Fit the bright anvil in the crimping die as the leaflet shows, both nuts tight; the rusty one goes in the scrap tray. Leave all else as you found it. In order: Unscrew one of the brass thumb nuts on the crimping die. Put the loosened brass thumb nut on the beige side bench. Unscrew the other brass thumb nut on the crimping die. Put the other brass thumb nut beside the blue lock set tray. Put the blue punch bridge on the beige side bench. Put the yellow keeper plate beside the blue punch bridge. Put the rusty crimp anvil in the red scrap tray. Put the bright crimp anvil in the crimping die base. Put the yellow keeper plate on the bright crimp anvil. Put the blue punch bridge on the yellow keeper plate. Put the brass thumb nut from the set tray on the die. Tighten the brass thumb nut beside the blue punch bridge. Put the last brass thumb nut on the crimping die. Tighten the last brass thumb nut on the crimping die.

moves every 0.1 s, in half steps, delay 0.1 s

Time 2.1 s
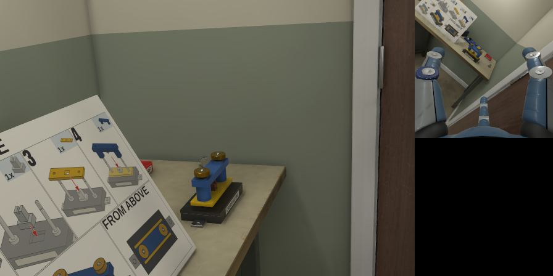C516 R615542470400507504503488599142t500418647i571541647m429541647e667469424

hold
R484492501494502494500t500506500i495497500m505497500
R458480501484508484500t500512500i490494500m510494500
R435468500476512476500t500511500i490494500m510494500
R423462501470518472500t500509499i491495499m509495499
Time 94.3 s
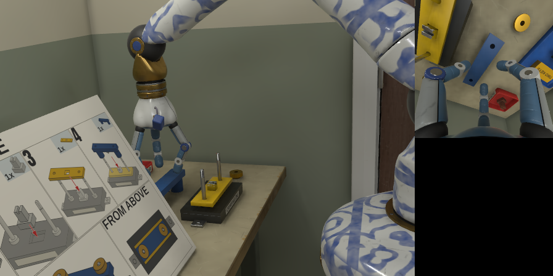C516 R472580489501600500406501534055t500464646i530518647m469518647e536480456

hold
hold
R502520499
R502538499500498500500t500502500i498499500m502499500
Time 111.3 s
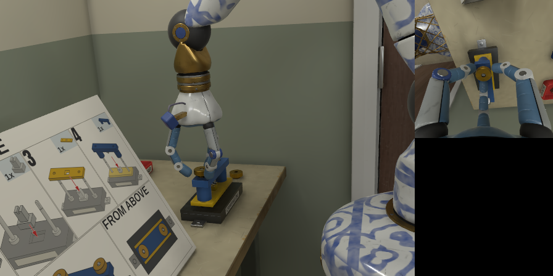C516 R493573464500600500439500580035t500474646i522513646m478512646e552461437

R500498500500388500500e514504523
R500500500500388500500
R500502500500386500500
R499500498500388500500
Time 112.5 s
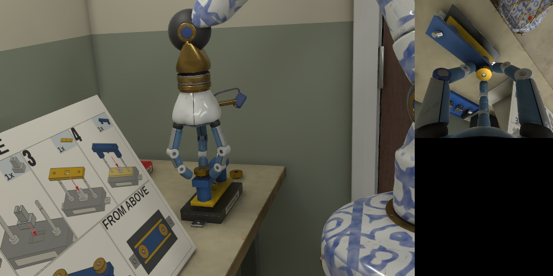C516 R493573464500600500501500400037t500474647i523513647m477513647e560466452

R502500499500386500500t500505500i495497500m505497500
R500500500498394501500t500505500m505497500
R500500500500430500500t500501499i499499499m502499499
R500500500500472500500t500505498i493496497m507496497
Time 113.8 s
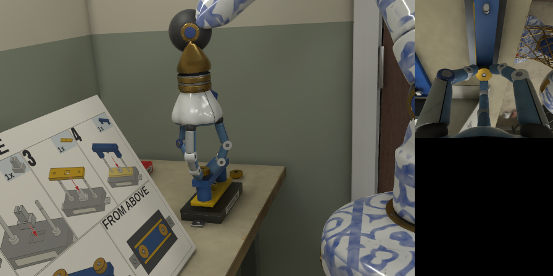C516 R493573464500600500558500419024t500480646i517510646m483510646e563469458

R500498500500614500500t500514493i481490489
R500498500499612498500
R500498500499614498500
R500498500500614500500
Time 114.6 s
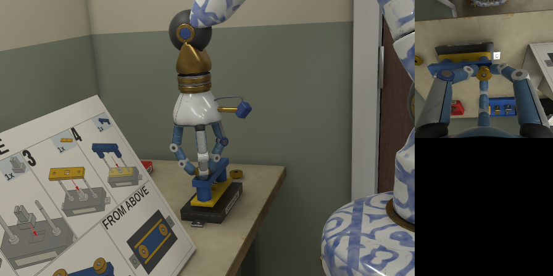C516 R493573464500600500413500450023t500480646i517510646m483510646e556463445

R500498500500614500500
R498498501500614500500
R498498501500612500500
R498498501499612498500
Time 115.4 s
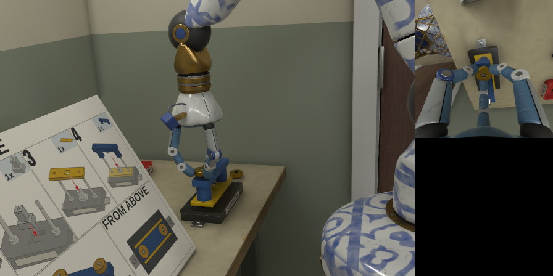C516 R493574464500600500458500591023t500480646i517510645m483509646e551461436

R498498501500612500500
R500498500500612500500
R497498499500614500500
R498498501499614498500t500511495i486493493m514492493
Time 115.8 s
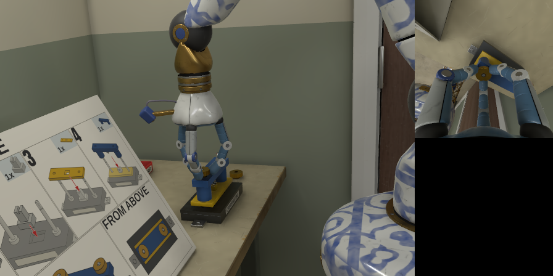C516 R493574464500600499539501592023t500480646i516510645m482509646e550461433

R498498501499612498500t500504499i495497498m505497498
R498498501502606499500t500499500i501500500m500499500
R500498500502570499500t500498500i501500500m499500500
R500500500500522500500t500498500i502500500
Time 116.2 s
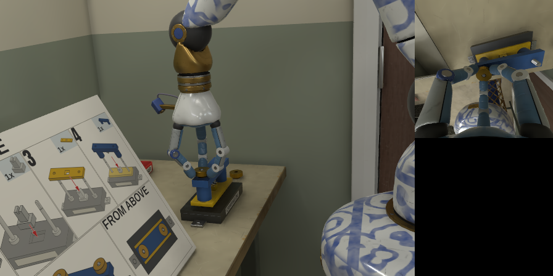C516 R493573464500600500594500535026t500480646i517511646m481510646e548461429

R500500500500460500500t500497500m499500499
R500500500500412500500i502501499m498500499
R500500500500390500500
R500500500500386500500
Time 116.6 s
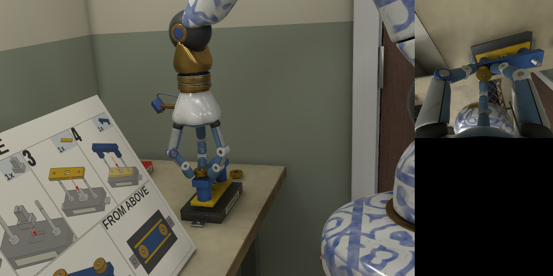C516 R493573464500600500585500552030t500476646i519511646m479511646e548461430

R502500499500386500500e513500521
R502500499501386502500t500499500i502501501m499501500
R500500500501386502500t500498500
R500500500500388500500i502501501m499502501
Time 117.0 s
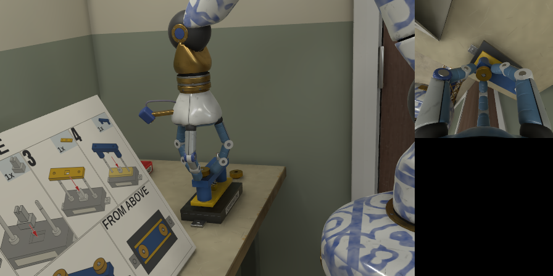C516 R493573464500600500518500598033t500476646i521512645m478511646e550461434

R500500500500388500500t500499501
R500498500500388500500
R500498500500388500500
R500500500500386500500
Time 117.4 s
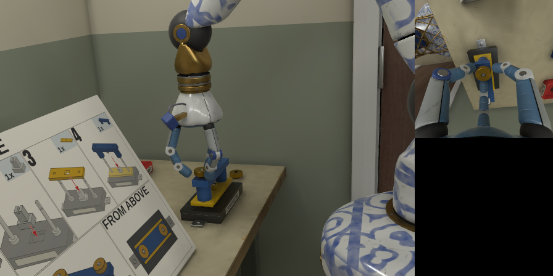C516 R493573464500600501440500580036t500474647i522513646m477513647e552461437

R500500500500388500500e512504526
R500500500500386500500
R500500500500388500500
R500500500500388500500
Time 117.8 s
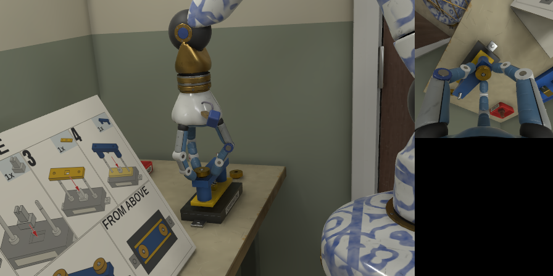C516 R493573464500600501400500509036t500474647i522513646m477513647e555462442

R500500500500388500500
R500500500500388500500
R502500499500386500500
R502500499500386500500e517512533
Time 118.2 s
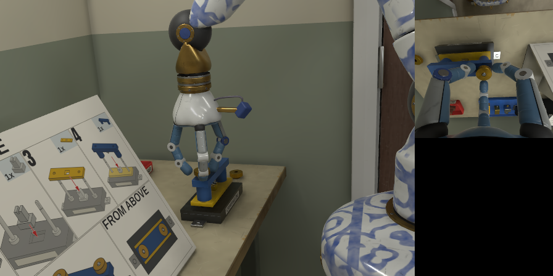C516 R493573464500600500426500433036t500474647i522513646m477513647e557463446

R500500500500388500500
R500500500500388500500
R500500500500386500500
R500500500498386501500t500504500i498499500m502499500
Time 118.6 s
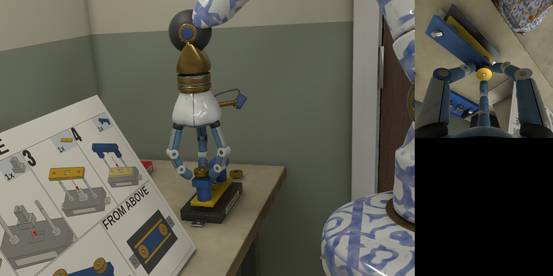C516 R493573464500600500500500400036t500474647i522513646m477513647e560466453

R500500500498388501500t500506500i496498500m504497500
R500500500500394500500t500506500m504497500
R502500499500432500500i496498500m504497500
R500500500500472500500t500503499i498498499m503499499
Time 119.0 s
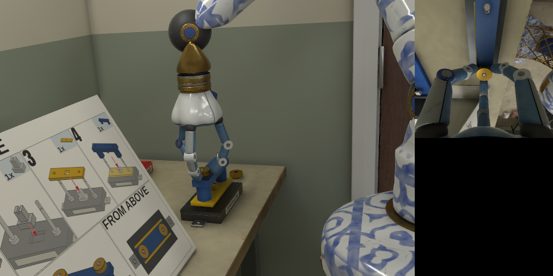C516 R493573464500600500573500431029t500479647i520512646m480511647e563470460

R500500500500494500500t500509496i491494496m510495495
Rt500514493i486491492m516492491
Rt500515493i484490491m516491491
Rm516491491
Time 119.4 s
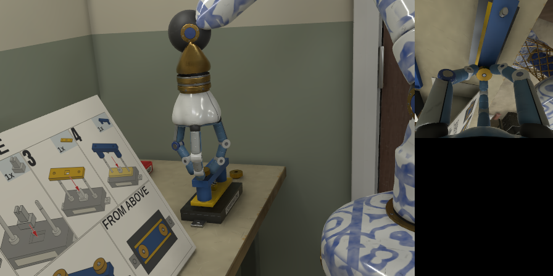C516 R493574464500600500581500441024t500481646i518511646m482510646e563471461

R502498499500508500500i484490491
R502498499500546500500t500514493m517490491
R501498497500588500500t500515493
R499498498500610500500i483490490m517490490
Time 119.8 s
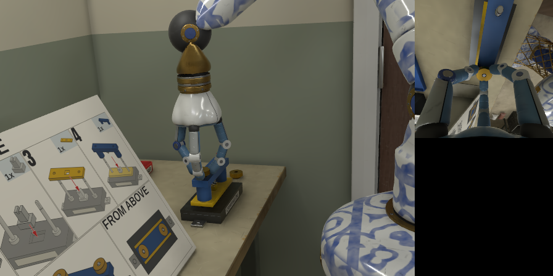C516 R493574464500600500572500431023t500481646i517510645m483510645e563470460

R500498500500612500500e488484468
R500498500500612500500
R500498500500614500500
R499498498499614498500
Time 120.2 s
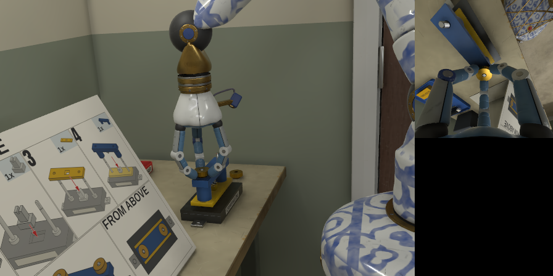C516 R493574464499600500499500400023t500481646i518510645m483510645e560466453

R499498498499614498500i482491490m516488490
R500498500500614500500
R500498500500612500500
R499498498500612500500
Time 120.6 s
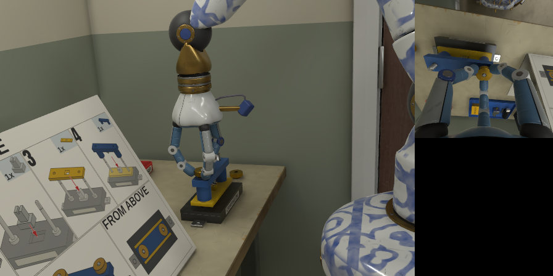C516 R493574464500600500425500434023t500481646i518510645m483510645e557463446

R497498499500614500500
R498498501500614500500
R498498501499612498500e491496486
R498498501499612498500
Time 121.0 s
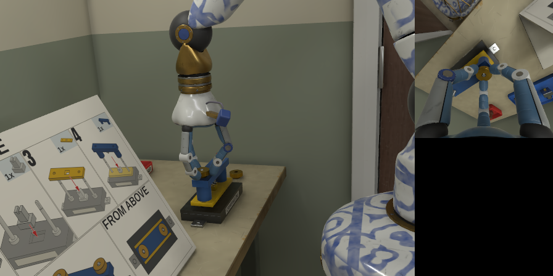C516 R493574464500600500401500510023t500481646i517510645m483509645e554462441

R498498501500614500500
R497498499502612499500t500516492m516490491
R498498501500614500500
R498498501500612500500
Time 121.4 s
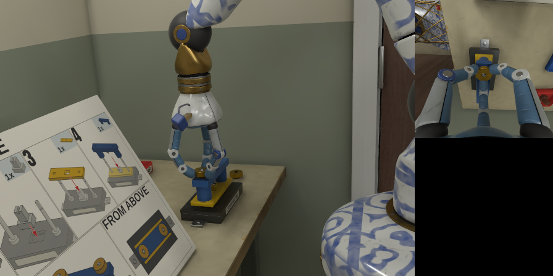C516 R493574464501600500441500580023t500481646i517510645m483509645e552461437

R498498501500614500500
R498498501500612500500
R498498501500614500500
R498498501502614499500
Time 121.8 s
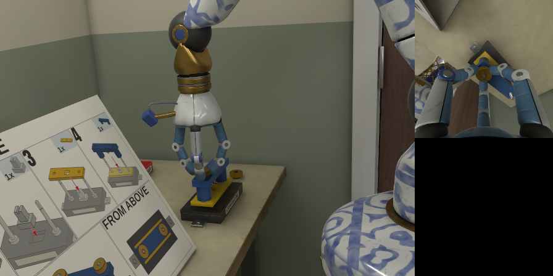C516 R493574464500600499519501598023t500481646i517510645m482509646e550461433

R498498501502612499500t500512494i488492493m513491493e496500489
R500498500500614500500t500504498i496497498m505497498
R501498502500606500500t500499500i501500500m500499500
R500498500500568500500t500499500m499500500
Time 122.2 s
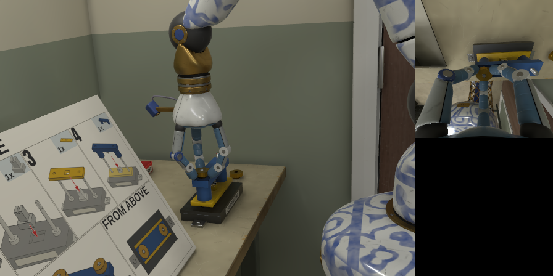C516 R493574464500600500586500551024t500481646i517511645m482510646e548461431

R500498500500520500500t500498500i501501500m499500500
R500500500500460500500t500497500i501501500m498500500
R500500500500412500500t500497500i502502500m497501500
R500500500500390500500m498501499
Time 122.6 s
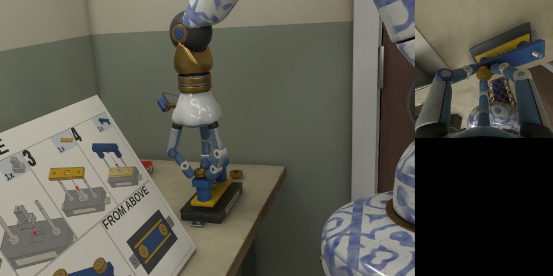C516 R493574464500600500594500535029t500478646i519512646m480511646e548461430

R500500500500388500500i501500500
R500500500500386500500t500498500m500501500
R500500500500386500500t500498500i501500500
R500500500501386502500i502500501m499501501
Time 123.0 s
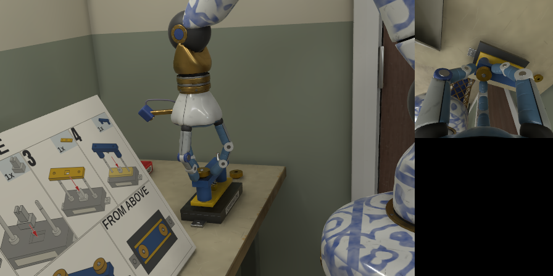C516 R493574464500600500539500592033t500476646i521513646m478512646e549461433

R500498500501386502500t500499500
R502498499500388500500e514502523
R502500499500388500500i501501500
R501500502500388500500
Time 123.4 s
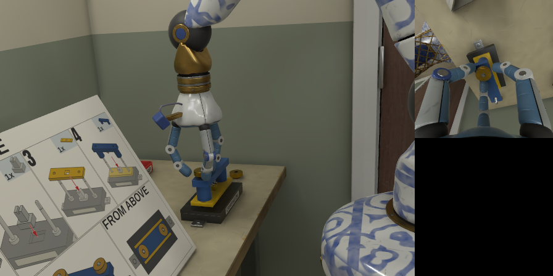C516 R493574464500600500457500590036t500474646i523513647m477513646e552461436

R500500500500386500500
R500500500500388500500
R500500500500386500500
R500500500500386500500
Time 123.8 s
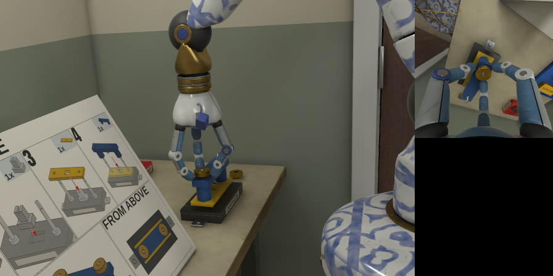C516 R493574464500600501405500530037t500474646i523513646m477513646e554462440

R500500500500386500500
R500500500500386500500
R500500500500386500500e514508531
R500500500500388500500m500501500
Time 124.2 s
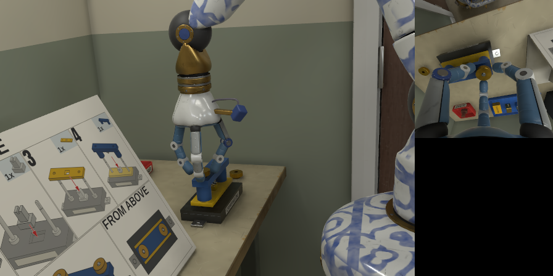C516 R493574464500600501414500449037t500474646i523514646m477513646e556463444

R503500501500388500500
R501500497500388500500
R500500500500386500500
R500500500498388501500
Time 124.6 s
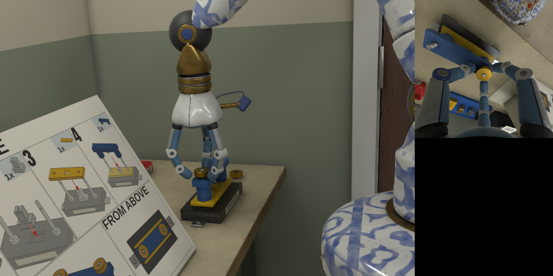C516 R493574464500600500480500402037t500474646i523514646m477513646e559465451

R500500500498388501500t500502500i498499500m502498500
R500500500500388500500t500504500i496498500m504497500e519522540
R500500500500396500500t500504500
R500498500500430500500t500504500i496497500m504498500
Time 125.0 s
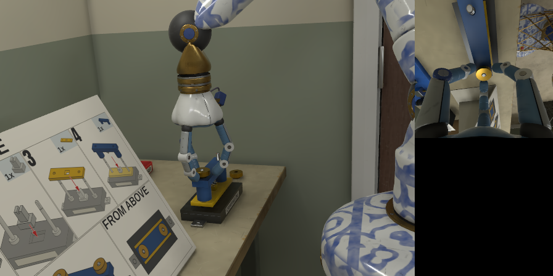C516 R493574464500600500559500419033t500476646i522513646m479512647e562469458

R500500500500472500500t500502500i498499500m501500500
Rt500504498i494496497m506497497
Rt500510495i487492493m514492493
Rt500515493i481488489m520489489
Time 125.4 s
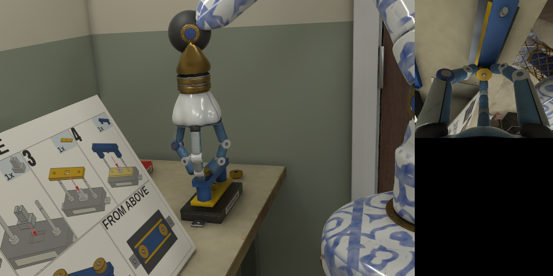C516 R493574464500600500581500442027t500479646i519511646m481510646e563471462

Ri482489490
R500498500500506500500t500517492i479488488m522488487
R500498500500542500500t500522488i473484482m528484481
R500498500500582500500i472484481m528484480
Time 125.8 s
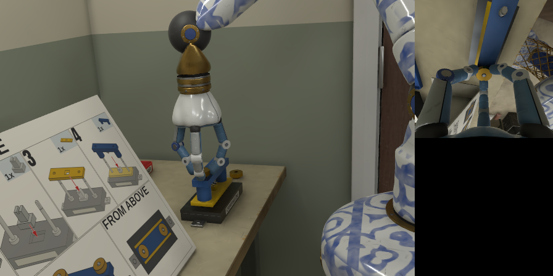C516 R493574464500600500580500440023t500480645i517510645m483510646e563471461

R500498500500602500500m528483480
R500498500500604500500t500522488
R500498500500604500500m527482481
R500498500500604500500i471486481
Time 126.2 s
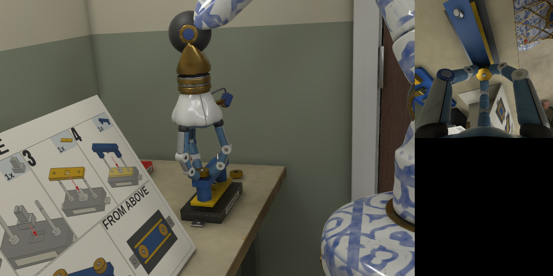C516 R493574464500600500525500403023t500481645i518509645m484510645e561467455

R500498500502604499500
R500498500501604497500
R500498500500604500500
R500498500500606500500e491492480
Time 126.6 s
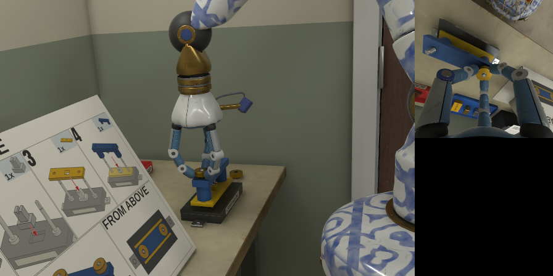C516 R493574464500600500452500412023t500481645i518509645m484510645e557464448

R500498500500604500500
R500498500500604500500
R499498498500604500500
R499498498500604500500
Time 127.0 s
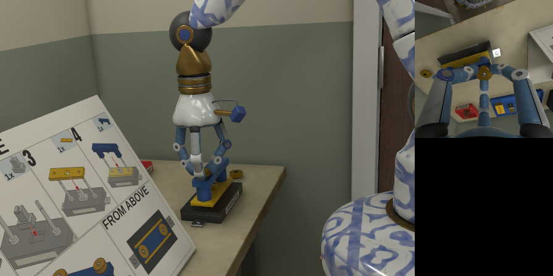C516 R493574464500600500404500471023t500481645i518509645m484510646e555463443

R499498498500606500500
R500498500500606500500m526482480
R498498501500604500500
R498498501500604500500
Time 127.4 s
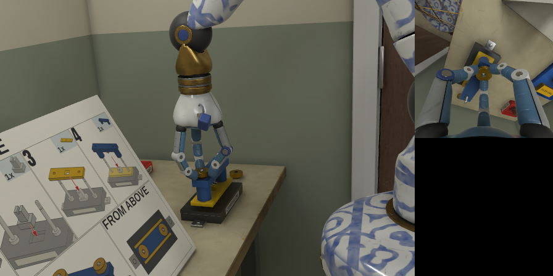C516 R493574464500600500411500546022t500481645i517509645m484509646e553462439

R498498501500604500500
R498498501500600500500
R498498501500578500500e498500494
R498498501500550500500
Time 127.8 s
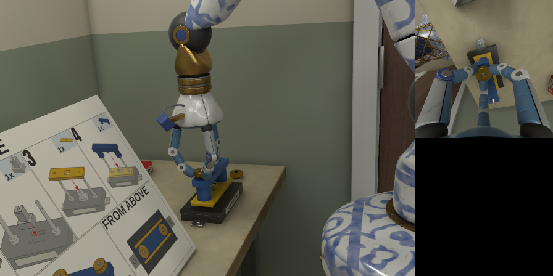C516 R493574464500600500467500594022t500480645i517509645m483509646e551461435

R498498501500538500500
R498498501500534500500
R498498501500526500500
R498498501500516500500i471488481
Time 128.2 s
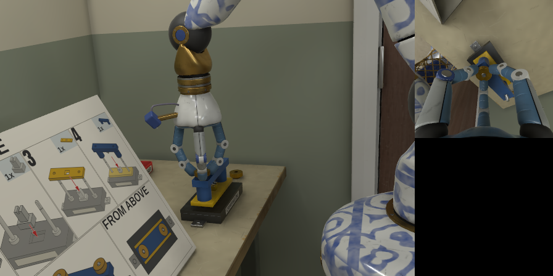C516 R493574464501600500499500600022t500481645i517509645m484509646e550461435

R498498501500512500500
R498498501500512500500
R498498501501512502500
R498498501501512502500
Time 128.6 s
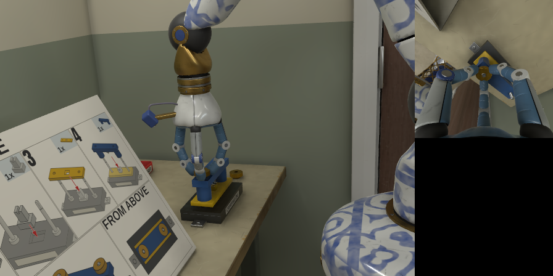C516 R493574464501600500510500599022t500481645i517509645m484510646e550461434

R498498501500512500500
R498498501500512500500m526480480
R498498501500510500500
R498498501500510500500
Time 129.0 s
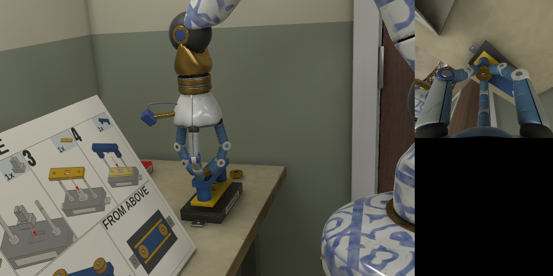C516 R493574464500600500519500598022t500481645i517509645m484510646e550461434

R498498501500512500500
R498498501500512500500
R498498501500512500500
R498498501500512500500
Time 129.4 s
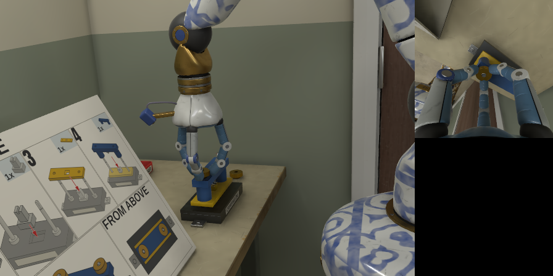C516 R493574464501600500527500596022t500481645i517509645m484510646e550461433

R498496501500512500500
R500500500500500500500
hold
Ri470489482m525479480
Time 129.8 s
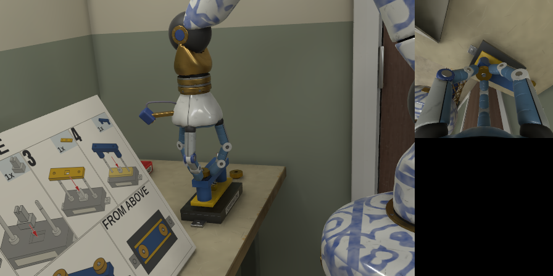C516 R493574464501600500533500595022t500481645i517509645m484510646e549461433

hold
hold
R500500500500502500500
R500500500500514500500
R500500500501528502500
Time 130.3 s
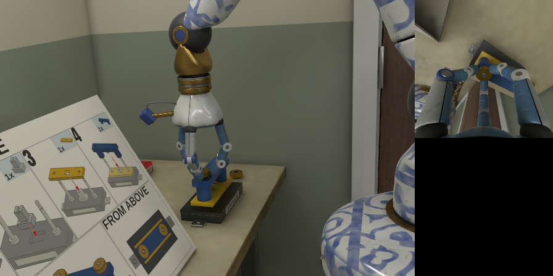C516 R493574464501600500532500595022t500481645i517509645m484510646e550461433

R500500500501534502500
R500500500500534500500
R498500501500534500500i469490481m524478480
R498500501500534500500
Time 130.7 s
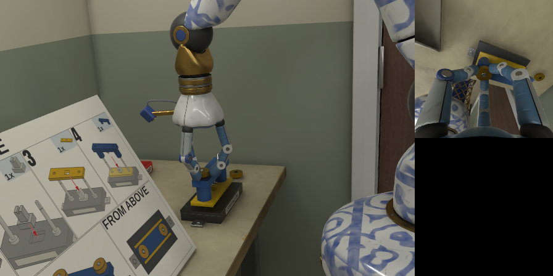C516 R493574464500600500553500585022t500481645i518508645m485511645e549461432

R500498500500536500500
R498500501500534500500i468492481m523476480
R498500501500526500500
R500498500500518500500i467494481m522474480
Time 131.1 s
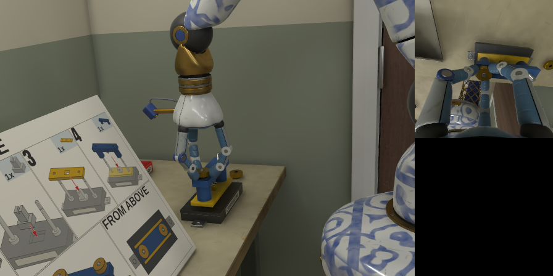C516 R493574464500600500571500570023t500481645i518507645m485512645e549461431

R500500500500514500500
R500500500500498500500
Rt501522488m521473480
hold
